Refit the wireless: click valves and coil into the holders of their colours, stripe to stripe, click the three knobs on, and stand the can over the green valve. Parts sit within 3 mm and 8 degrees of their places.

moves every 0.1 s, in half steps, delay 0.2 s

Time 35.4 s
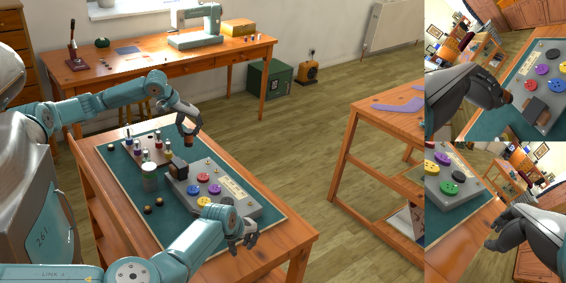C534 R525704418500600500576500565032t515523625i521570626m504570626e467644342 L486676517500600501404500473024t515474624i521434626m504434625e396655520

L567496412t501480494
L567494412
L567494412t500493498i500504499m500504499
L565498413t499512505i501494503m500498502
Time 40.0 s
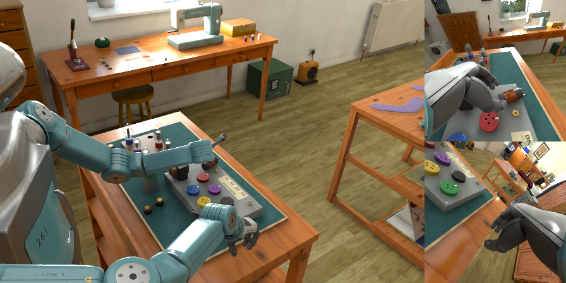C534 R525704418500600500576500565032t515523625i521570626m504570626e467644342 L497705520538582543576500434040t515481624i521425626m504425626e428682478

L509524509
L509524509
L507524507
L504514505
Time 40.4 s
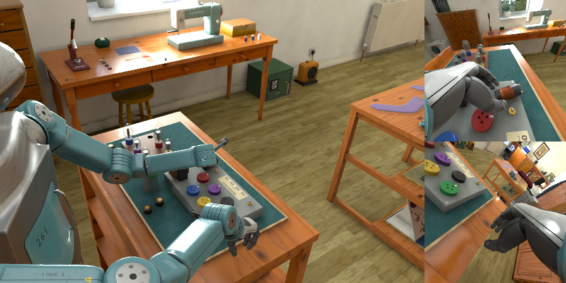C534 R525704418500600500576500565032t515523625i521570626m504570626e467644342 L499709521538582543576500435040t515481624i521425626m504425626e429682478

L501504502
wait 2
Lt500494500i500506500m500507499
Lt500488500i500512500m500512499
Lt500488500i500513500m500513500
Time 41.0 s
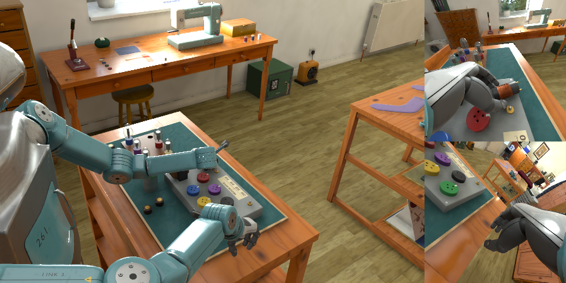C534 R525704418500600500576500565032t515523625i521570626m504570626e467644342 L499712522538582543576500434040t515481624i521425626m504425626e429681477

Lt500499500i500501500m501500500
Lt501492497i500503498m500500498
Lt501483495i500507497m500502498
Lt502480494i500511496m500505497
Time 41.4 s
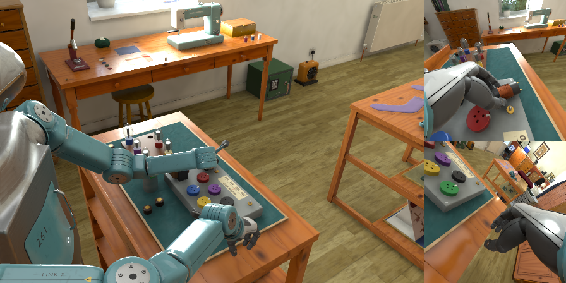C534 R524704418500600500576500565032t515523625i521570626m504570626e467644342 L499712522538582543576500434029t515476625i521432626m504432626e429682477

Lt501483495i499512496m500506498
L500484500498502501500t502482495i499514496m501508497
L500454500497504502500
L502440499493516507500m500507498
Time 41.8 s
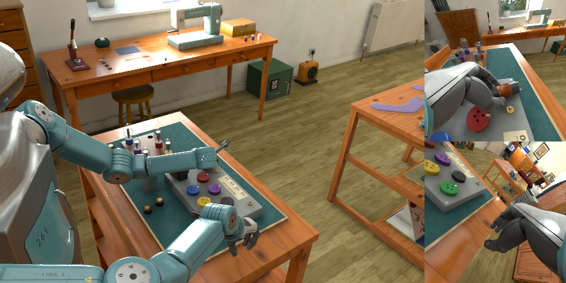C534 R525704418500600500576500565032t515523625i521570626m504570626e467644342 L499712522538582543575500434026t515473624i521432625m504432625e429681477

L505448494486538515500
L508464487482552523500e484490539
L512474479483558527500
L514480472484558529500
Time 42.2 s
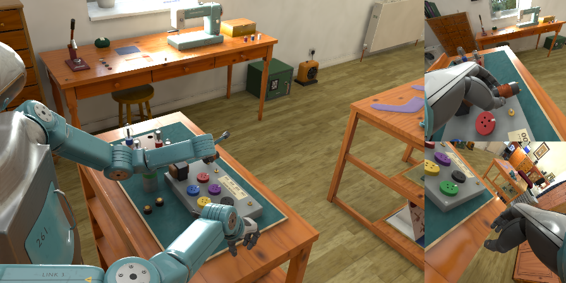C534 R525704418500600500576500565032t515523625i521570626m504570626e467644342 L500701520538588529561500421026t515474624i521432625m504432625e428679483

L517482468487558529500
L517484465491558531500
L520486466495556534500
L519488464497556534500
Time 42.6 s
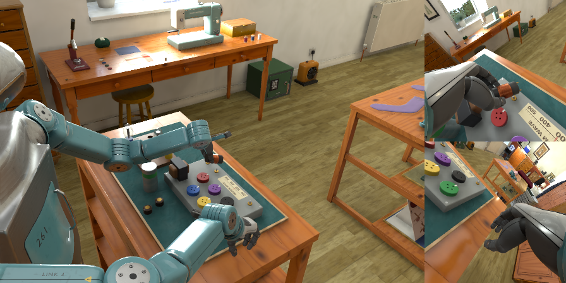C534 R525704418500600500576500565032t515523625i521570626m504570626e467644342 L503697513524597506522500403026t515474624i521432625m503432625e428676488

L519488462501558532500
L519488462505558531500
L519488462508556531500
L518490460511556529500
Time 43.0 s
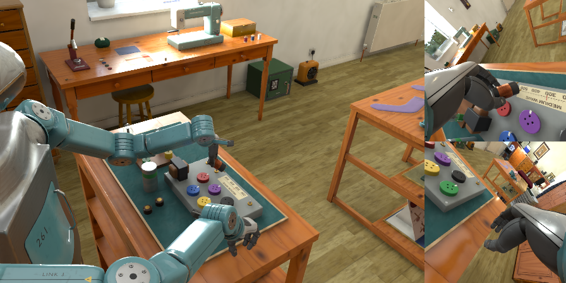C534 R525704418500600500576500565032t515523625i521570626m504570626e467644342 L505695506503600500485500401026t515474624i521432625m503432625e431672488

L517492458514558529500
L517492458517558527500e514482502
L517490458520556525500
L516490457522556521500
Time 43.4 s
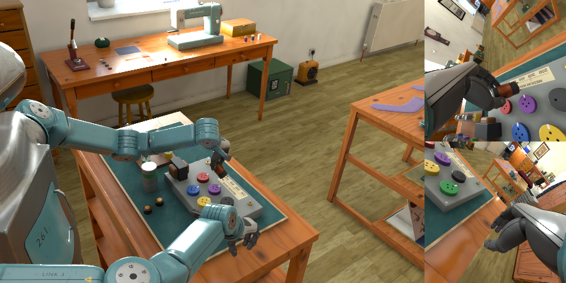C534 R525704418500600500576500565032t515523625i521570626m504570626e467644342 L509693497481597514441500420026t515474624i521432625m503432625e436667488

L514492455524556520500
L513494456527558517500
L511494457529558513500
L510494456530556511500
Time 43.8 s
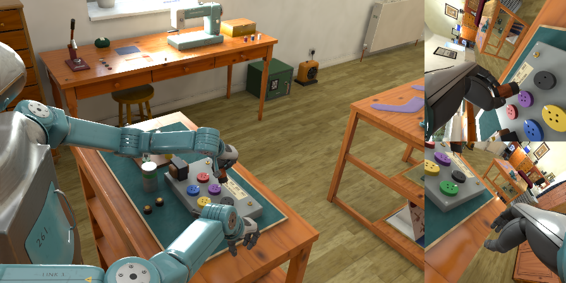C534 R525704418500600500576500565032t515523625i521570626m504570626e467644342 L512690488477588541413500451026t515474624i521432625m503432625e438666488

L510494456530556508500
L508496457531556505500
L507500458532556499500
L504506465528552497500e480498527
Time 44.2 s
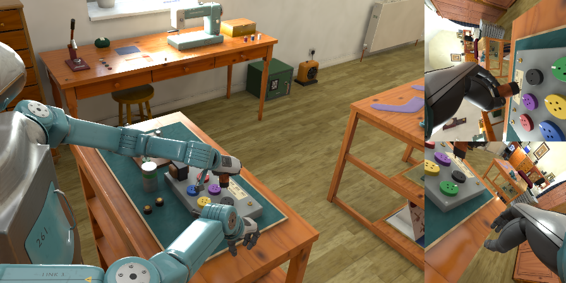C534 R525704418500600500576500565032t515523625i521570626m504570626e467644342 L515689480495574567400500493026t515474624i521432625m503432625e436666490

L501516477523542498500e477498529
L502518489515528497500t500481495i499513497
L501512494506512498500
hold
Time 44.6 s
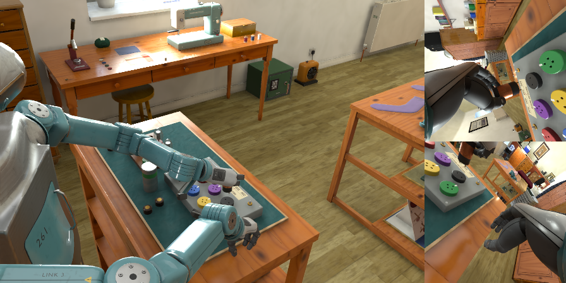C534 R525704418500600500576500565032t515523625i521570626m504570626e467644342 L516690474522560577404500527026t515474624i521432625m503432625e432666495

hold
hold
L500512503494502502500
L501524504490504503500
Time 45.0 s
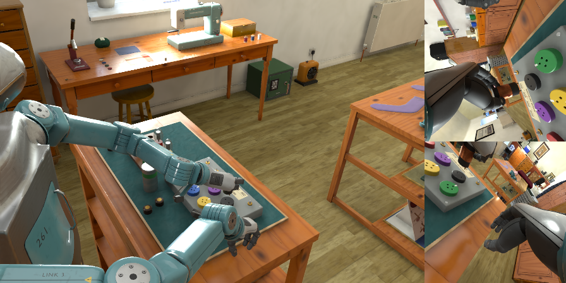C534 R525704418500600500576500565032t515523625i521570626m504570626e467644342 L517691473524558577405500530026t514474624i521432625m503432625e431666495

L501532504492504503500
L501532502
L500526500
L499520498
